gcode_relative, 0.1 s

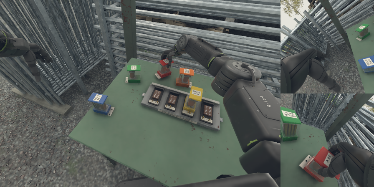R 730 -244 102, -3 6 -100, 93 37 0, 45, tips 14 11 105, 17 69 105, 3 69 105, -10 68 102, -23 68 92. L 497 279 297, 0 0 -100, -100 0 0, 81, tips 13 10 103, 18 -89 104, 3 -90 105, -11 -90 102, -24 -88 86. Base. Camera 133 -9 556, 63 -8 -77, -12 -99 0

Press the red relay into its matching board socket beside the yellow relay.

T1 G91 G1 X-9.7 Y0.8 Z24.3 A0.0 B0.0 C2.5 S30.0
T1 M100 (thumb) -1.1 0.1 -0.8
T2 G91 G1 X-0.5 Y0.0 Z0.3
